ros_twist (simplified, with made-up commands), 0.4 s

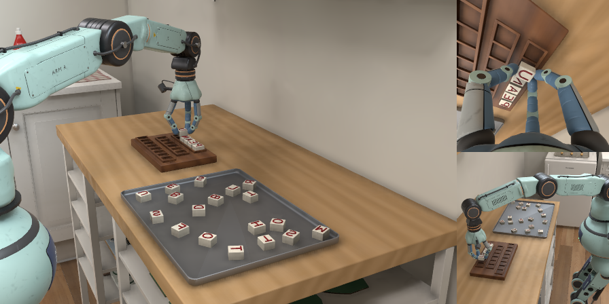R 567 412 937, -1 -1 -100, 100 0 -1, 22, tips 0 -35 147, 9 5 147, -10 5 148. Base. Camera 1 -952 1377, 43 84 -33, 89 -46 -1

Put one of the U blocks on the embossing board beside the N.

twist: {linear: {x: 0.000, y: 0.000, z: -0.027}, angular: {x: 0.00, y: 0.00, z: 0.00}}
gripper: {position: 0.007}
thumb: {thumb_x: 0.000, thumb_y: 0.000, thumb_z: 0.000}
index: {index_x: 0.000, index_y: 0.000, index_z: 0.000}
middle: {middle_x: 0.000, middle_y: 0.000, middle_z: 0.000}
cmd_vel: {linear: {x: 0.000, y: 0.000}, angular: {z: 0.000}}
